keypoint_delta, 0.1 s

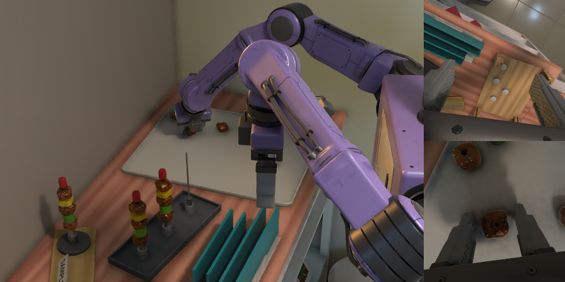R -90 1063 1655, -13 84 53, 97 0 23, 48. L 73 687 903, 0 100 0, -11 0 -99, 94. Base. Camera 1089, -1 56 83, 100 3 0

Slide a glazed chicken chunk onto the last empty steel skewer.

R500500500 B500500500
